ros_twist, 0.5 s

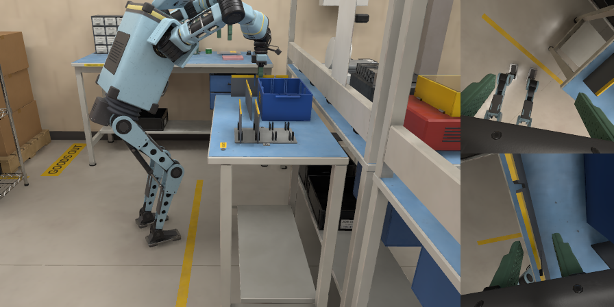R 491 -336 954, 0 0 -100, -45 -89 0, 41. L 425 -75 1130, 0 0 -100, 0 -100 0, 110. Base. Camera -527 -1908 1348, 44 81 -40, 88 -47 1

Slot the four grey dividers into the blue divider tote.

right_twist: {linear: {x: 0.000, y: 0.000, z: -0.039}, angular: {x: 0.00, y: 0.00, z: -0.01}}
right_gripper: {position: 0.041}
left_twist: {linear: {x: 0.000, y: 0.000, z: 0.000}, angular: {x: 0.00, y: 0.00, z: 0.00}}
left_gripper: {position: 0.110}
cmd_vel: {linear: {x: 0.000, y: 0.000}, angular: {z: 0.000}}
